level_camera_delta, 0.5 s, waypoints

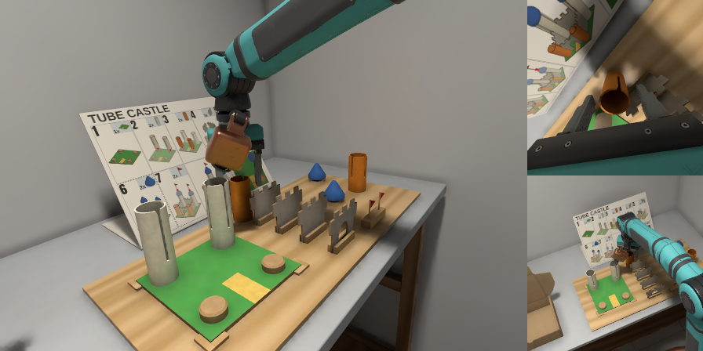R -66 218 613, 0 100 0, 97 0 22, 70. Camera 313, -2 32 95, 100 7 0

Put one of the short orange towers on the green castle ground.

R500508500500500500472
